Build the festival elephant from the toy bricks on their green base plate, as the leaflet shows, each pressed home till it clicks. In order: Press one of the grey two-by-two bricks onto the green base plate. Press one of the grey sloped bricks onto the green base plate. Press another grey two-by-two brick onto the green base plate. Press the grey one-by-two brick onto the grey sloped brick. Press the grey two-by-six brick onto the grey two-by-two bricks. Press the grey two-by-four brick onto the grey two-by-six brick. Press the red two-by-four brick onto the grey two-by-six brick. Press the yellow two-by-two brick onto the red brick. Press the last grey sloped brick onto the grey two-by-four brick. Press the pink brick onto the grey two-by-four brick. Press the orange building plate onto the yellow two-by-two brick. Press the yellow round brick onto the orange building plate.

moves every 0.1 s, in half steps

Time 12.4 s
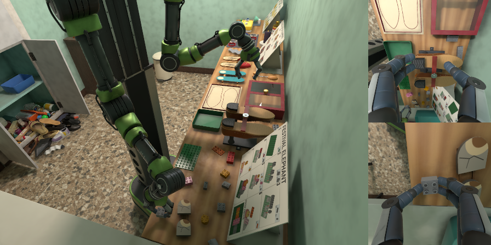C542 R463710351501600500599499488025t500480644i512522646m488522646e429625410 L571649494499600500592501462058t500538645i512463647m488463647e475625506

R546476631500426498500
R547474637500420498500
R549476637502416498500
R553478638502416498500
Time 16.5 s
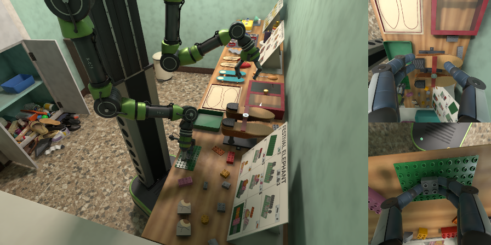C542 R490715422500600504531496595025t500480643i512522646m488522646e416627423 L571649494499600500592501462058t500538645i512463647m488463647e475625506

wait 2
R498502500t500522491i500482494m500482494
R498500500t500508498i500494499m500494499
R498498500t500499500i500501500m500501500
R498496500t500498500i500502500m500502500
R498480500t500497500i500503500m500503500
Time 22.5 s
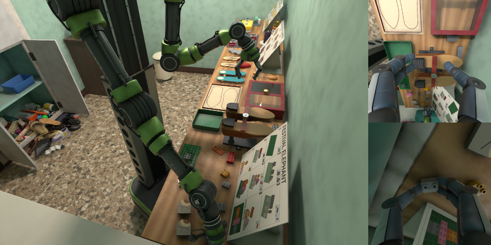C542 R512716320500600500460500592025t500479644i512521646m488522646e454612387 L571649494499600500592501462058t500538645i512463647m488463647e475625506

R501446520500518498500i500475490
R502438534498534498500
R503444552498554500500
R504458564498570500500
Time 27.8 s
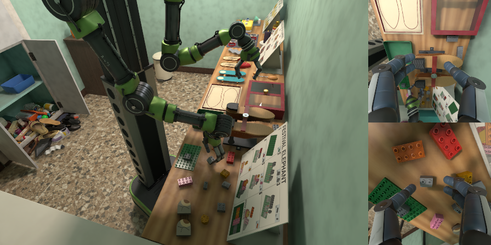C542 R521708416506600496562493422056t500463645i512536647m488536647e449621418 L571649494499600500592501462058t500538645i512463647m488463647e475625506

R510496493498416496500t500499500
R508498495498412500500
R508498493498410502500
R508498493496410502500
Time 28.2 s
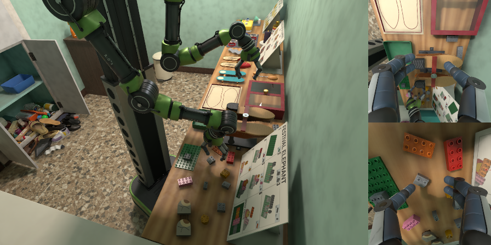C542 R524708415509600499592491461057t500462646i512536647m488536647e455619419 L572649494499600500592501462058t500538645i512463647m488463647e475625506

R509496491496410502500
R506496492496410504500
R506494492496410504500
R506494492496410504500
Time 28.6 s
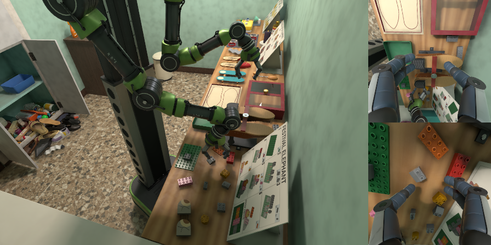C542 R525707413508600501599492511057t500462646i512536647m488536647e458618420 L572649494499600500592501462058t500538645i512463647m488463647e475625506

R504492492496410504500
R504492494496410504500
R502492494496410504500
R500490496496410502500
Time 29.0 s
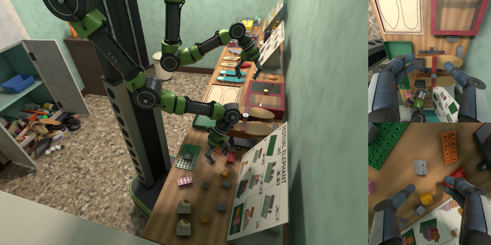C542 R526706412505600502581495558057t500462645i512536647m488536647e457618423 L572649494499600500592501462058t500538645i512463647m488463647e475625506

R498490498496410502500
R496492500498410504500
R496492502496408504500
R492494505496410504500
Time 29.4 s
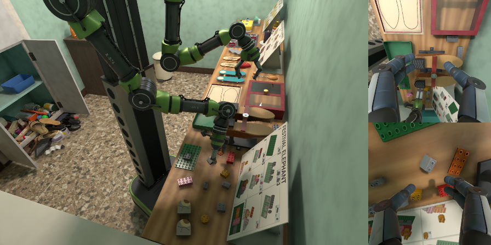C542 R526705412502600503548496588057t500462645i512536647m488536647e451621424 L571649494499600500592501462058t500538645i512463647m488463647e475625506

R489496509496410502500
R485500515498412500500
R483504519498414500500
R479508519498422498500
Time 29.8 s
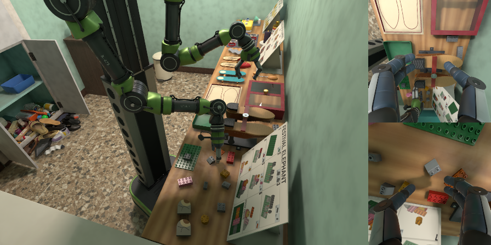C542 R525705414499600502492498600057t500462645i512536647m488536647e441624425 L572649494499600500592501462058t500538645i512463647m488463647e475625506

R477514519498430498500
R473520514498446498500
R473526512498460498500
R480524507500476498500
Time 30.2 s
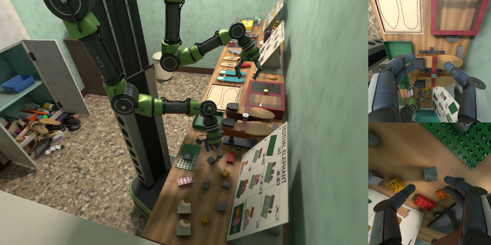C542 R521708417499600500459500591057t500462645i512536647m488537647e432625425 L571649494499600500592501462058t500538645i512463647m488463647e475625506

R488520505
R496512502
R498508500
R498504500
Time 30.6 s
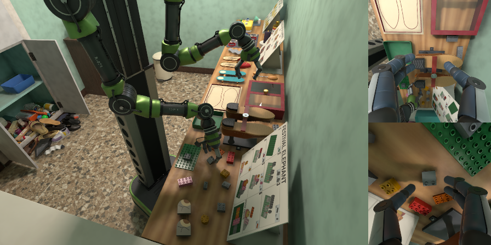C542 R520711417500600500454500589057t500462645i512536647m488536647e431626424 L572649494499600500592501462058t500538645i512463647m488463647e475625506

hold
hold
hold
hold
R496514500t500505500i500495500m500495500
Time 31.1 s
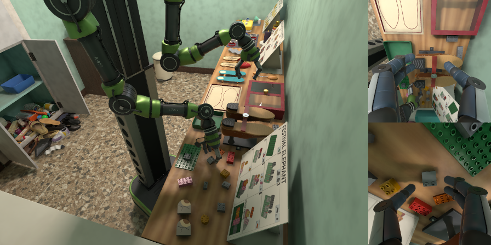C542 R520711417500600500455500589057t500462645i512536647m488536647e431626424 L571649494499600500592501462058t500538645i512463647m488463647e475625506

R492528499500498500500
R492536499t500505500i500495500m500495500
R492532499t500505500i500495500m500495500
R496520500t500505500i500495500m500495500
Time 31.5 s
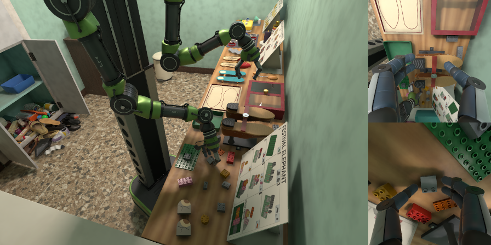C542 R519716417500600500454499589045t500468646i512531647m488531647e432625425 L572649494499600500592501462058t500538645i512463647m488463647e475625506

Rt500505500i500495500m500495500
Rt500505500i500495500m500495500
Rt500505500i500495500m500495500
Rt500505500i500495500m500495500
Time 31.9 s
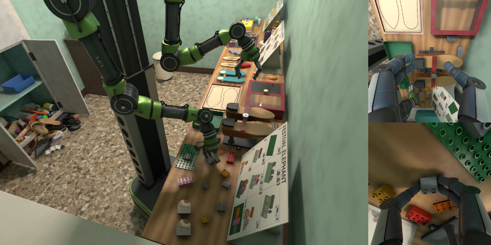C542 R519717417500600501454499589033t500474646i512525647m488525647e433625425 L572649494499600500592501462058t500538645i512463647m488463647e475625506

Rt500505500i500495500m500495500
Rt500505500i500495500m500495500
R496496500t500501500i500499500m500499500
R494486500500498500500t500512496i500491497m500491497
R488472499500496500500t500523489i500482493m500482493
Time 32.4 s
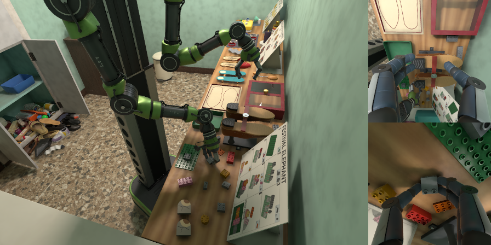C542 R519717417500600500454499589028t500477646i512522647m488522647e432626424 L572649494499600500592501462058t500538645i512463647m488463647e475625506

R472460498500486500500t500531484i500475490m500475490
R452452495500474500500
R429452489502456502500t500528486i500475490m500475490
R411456482502442502500
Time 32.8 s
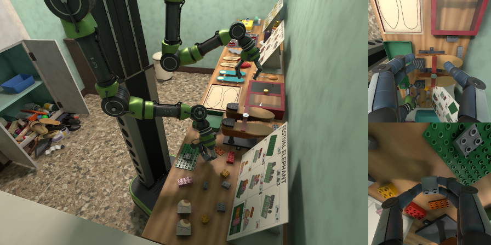C542 R513710416499600501443499582025t500480644i512522647m488522646e421626423 L572649494499600500592501462058t500538645i512463647m488463647e475625506

R393466477502432502500
R387478477502428502500
R395496479502432502500
R413514484502438502500
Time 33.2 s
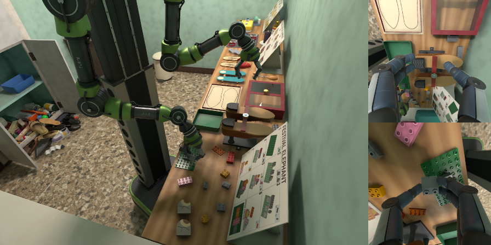C542 R497706413497600501419497558025t500480644i512522647m488522646e400625424 L571649494499600500592501462058t500538645i512463647m488463647e475625506

R437528488502452502500
R458536491502464502500
R478532495
R488526499500490500500
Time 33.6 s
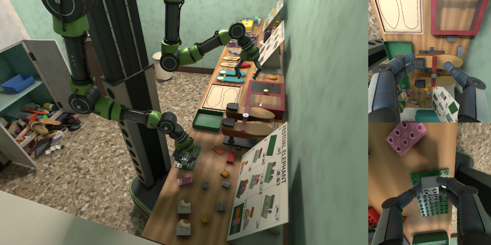C542 R487711411495600502406495533025t500480644i512522647m488522646e393623426 L571649494500600500592501462058t500538645i512463647m488463647e475625506

R496516500
R498510500
hold
R498502500
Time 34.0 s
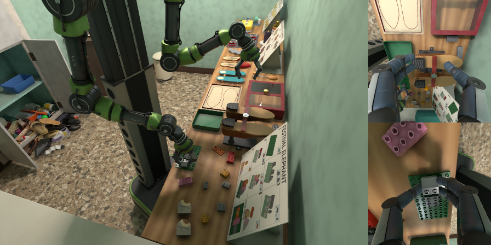C542 R487713411495600501405495532025t500480644i512522647m488522646e394623427 L571649494499600500592501462058t500538645i512463647m488463647e475625506

hold
R498500502
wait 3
R498504500
R498508500502500502500
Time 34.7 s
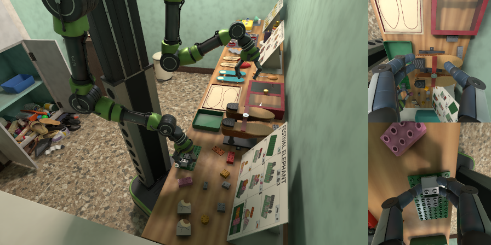C542 R486713411495600501405495532025t500480644i512522647m488522646e393623426 L571649494499600500592501462058t500538645i512463647m488463647e475625506

R498510500t500527487i500474489m500474489
R498508500
R500506500
R500506500
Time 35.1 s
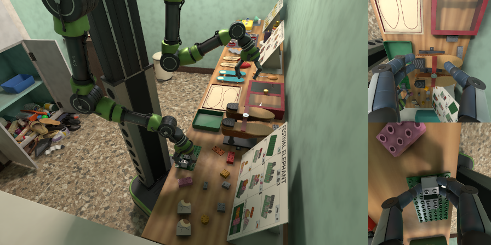C542 R486715411494600502405494532025t500480644i512522646m488522646e394623427 L571649494499600500592501462058t500538645i512463647m488463647e475625506

hold
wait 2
R498498500
R498496500
R498494500
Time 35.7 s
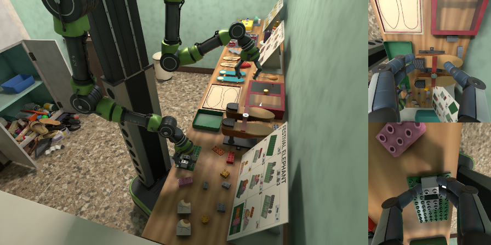C542 R486715411494600502405494532025t500480644i512522646m488522646e395623427 L571649494499600500592501462058t500538645i512463647m488463647e475625506

hold
R500500500
R500504500
R500506500
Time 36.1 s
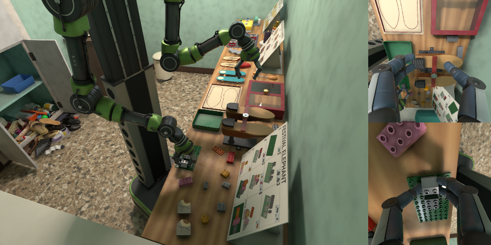C542 R486715411494600502405494532025t500480644i512522646m488522646e395623427 L571649494499600500592501462058t500538645i512463647m488463647e475625506

R498506500
hold
R498506502
hold
hold
Rt500526489
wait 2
R498504500t500514495i500486495m500486495
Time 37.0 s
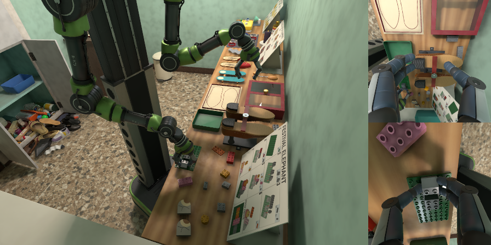C542 R486715411495600502405495532026t500480644i512522647m488522647e395623427 L571649494500600500592501462058t500538645i512463647m488463647e475625506

R498502500t500500499i500499500m500499500
Rt500498500i500501500m500501500
R498500502t500497500i500502500m500502500
R498490502t500497500i500503500m500503500
R498478502t500495501i500505500m500505500
R496464502t500495501i500504500m500504500
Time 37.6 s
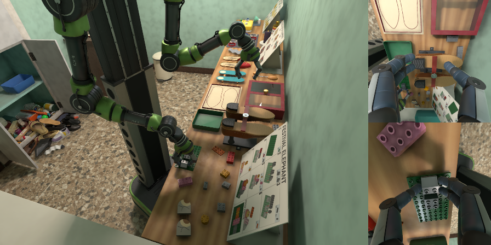C542 R486714411494600502405494532033t500475644i512526647m488526647e394623427 L571649494499600500592501462058t500538645i512463647m488463647e475625506

R490458503
R475464508
R463478514
R463494516t500499501
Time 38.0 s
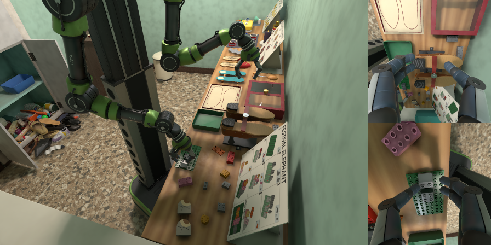C542 R483708412495600502405494532040t500472645i512528647m488529647e389622427 L571649494499600500592501462058t500538645i512463647m488463647e475625506

R467506514
R479512509
R488514505
R496516502
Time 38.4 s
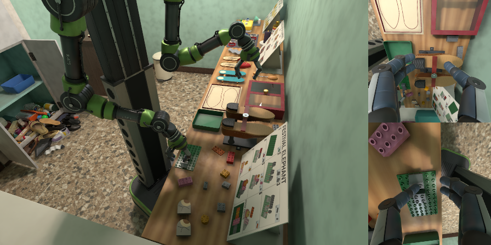C542 R479709414495600502405494532040t500471646i512528647m488529647e386621427 L571649494500600500592501462058t500538645i512463647m488463647e475625506

R498520500
R498522500t500499500
R496522500
R496520500500500502500
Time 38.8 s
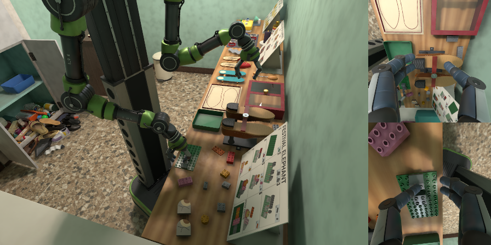C542 R480711414496600502405495532038t500474645i512528647m488529647e387621427 L571649494500600500592501462058t500538645i512463647m488463647e475625506

Rt500496501
R494508502t500494502
R494498502t500493502
R496496502
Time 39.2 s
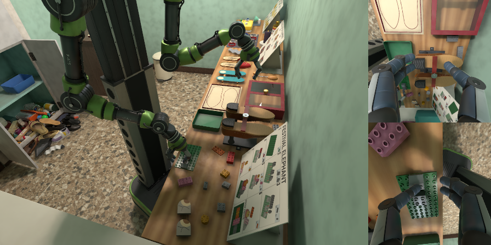C542 R479711414496600501405496532038t500474644i512528647m488529647e386621426 L571649494500600500592501462058t500538645i512463647m488463647e475625506

R498494500t500494502
R500496500t500495502
hold
hold
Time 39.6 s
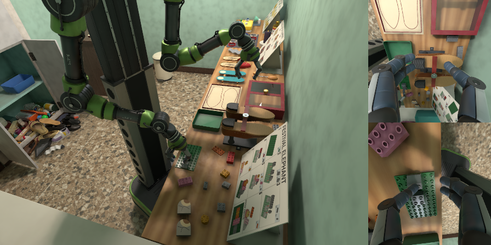C542 R479710414495600502405494532043t500468646i512528647m488529647e386621427 L571649494500600500592501462058t500538645i512463647m488463647e475625506

hold
R506486492500504500500t500495500i500504500m500504500
R515474481498510500500t500489499i500508500m500508500
R535468460498524500500t500491499
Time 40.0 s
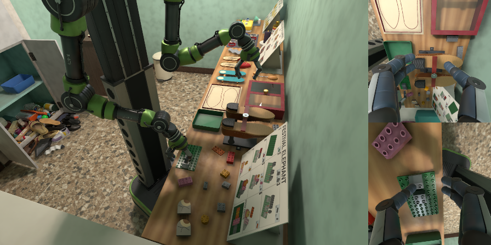C542 R481708412495600502406494535054t500462646i512533647m488533647e387621427 L571649494500600500592501462058t500538645i512463647m488463647e475625506

R552472439496540500500t500497499
R568478414496560500500t500502500
R579480395494574500500t500503500
R584484381496582500500
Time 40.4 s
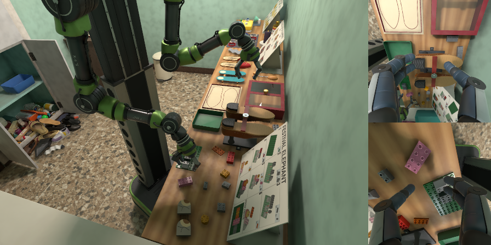C542 R490705400495600502419495559058t500461646i512536647m488536647e397624428 L571649494500600500592501462058t500538645i512463647m488463647e475625506

R584486373496586498500
R586488371496590498500
R588492375496592498500
R590498379496590498500
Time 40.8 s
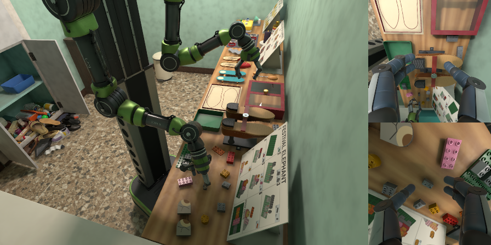C542 R506703377498600503463496593057t500462646i512536647m488536647e419627423 L571649494500600500592501462058t500538645i512463647m488463647e475625506

R589504385496586498500
R581512395494578498500
R570516408494566498500
R555522427494548500500
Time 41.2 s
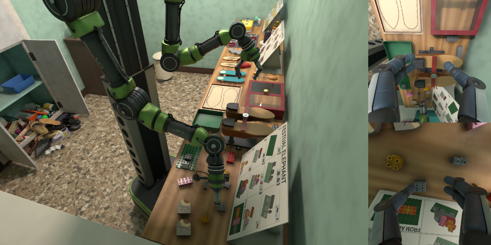C542 R519706360500600502505498600057t500462646i512536647m488536647e443623412 L572649494499600500592501462058t500538645i512463647m488463647e475625506

R542522445496530500500
R524520467498516500500
R511516485
R500512496
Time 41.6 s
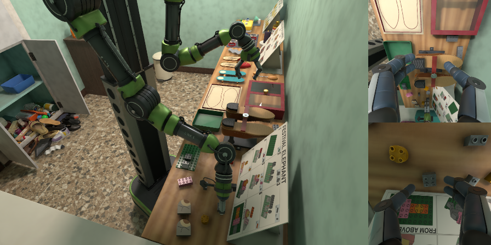C542 R524709355500600501515499599057t500462646i512536647m488536647e455617406 L571649494499600500592501462058t500538645i512463647m488463647e475625506

R498508500
hold
hold
hold
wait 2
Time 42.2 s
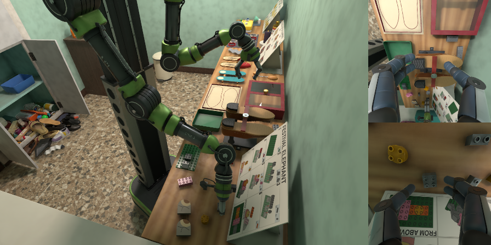C542 R524710355500600500515500599057t500462646i512536647m488536647e456617405 L571649494499600500592501462058t500538645i512463647m488463647e475625506

R498514502t500505500i500495500m500495500
R498528502
R498534502t500505500i500495500m500495500
R498530502t500506500i500495500m500495500
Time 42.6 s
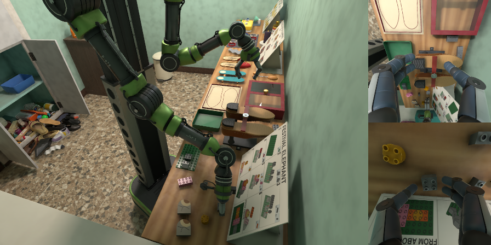C542 R524714355500600501515499599048t500467646i512532647m488532647e458616404 L571649494499600500592501462058t500538645i512463647m488463647e475625506

R498520502t500506500i500494500m500494500
Rt500506500
Rt500506500i500494500m500494500
Rt500506500i500494500m500494500
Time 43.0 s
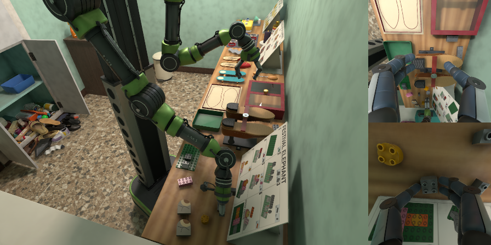C542 R524716355500600500515500599034t500474646i512525647m488525647e460615403 L571649494499600500592501462058t500538645i512463647m488463647e475625506

Rt500506500i500494500m500494500
Rt500506500i500494500m500494500
Rt500502499i500499499m500499499
R498496502t500513495i500490497m500490497
R496486506t500524489i500481493m500482493
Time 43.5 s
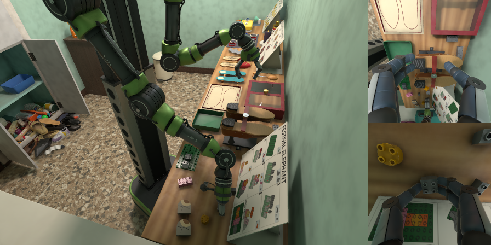C542 R524716355500600500515500599028t500477646i512522647m488522647e460615404 L571649494499600500592501462058t500538645i512463647m488463647e475625506

R495472514500502500500t500531484i500475490m500475490
R488462535500508500500
R480458559500512500500t500528486i500474489m500474489
R470460586502516500500
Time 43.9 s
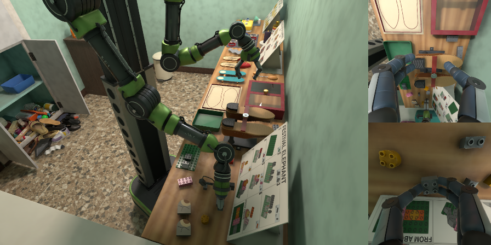C542 R522711360500600500518500598025t500480644i512522647m488522647e454618408 L571649494499600500592501462058t500538645i512463647m488463647e475625506

R463462604502514500500
R458462618502512500500
R454464623
R454468627502504500500
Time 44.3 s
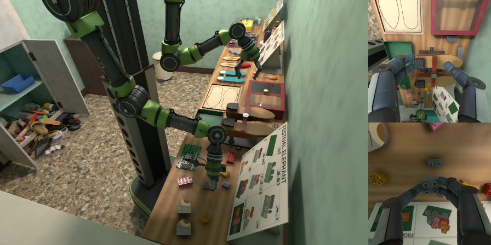C542 R517705377500600501525499597025t500480644i512522647m488522647e441623417 L571649494499600500592501462058t500538645i512463647m488463647e475625506

R454472629
R455478633504502500500
R455484633502504500500
R457494634502506502500
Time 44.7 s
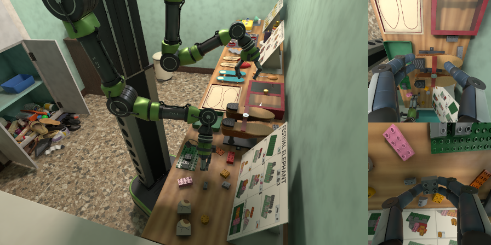C542 R510701399501600501527499596025t500480644i512522647m488522647e430626422 L571649494499600500592501462058t500538645i512463647m488463647e475625506

R455502633502508502500
R454512631502508500500
R448522625504506500500
R449532613504504498500
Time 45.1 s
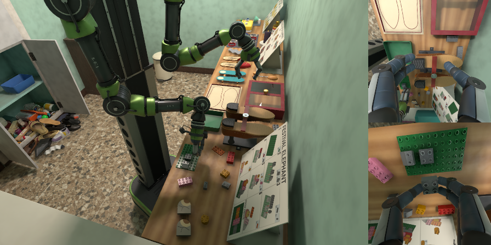C542 R502702420500600501531498595025t500480644i512522647m488522647e424626424 L572649494499600500592501462058t500538645i512463647m488463647e475625506

R450538597506502498500
R461540578
R470538556
R482532535504500498500
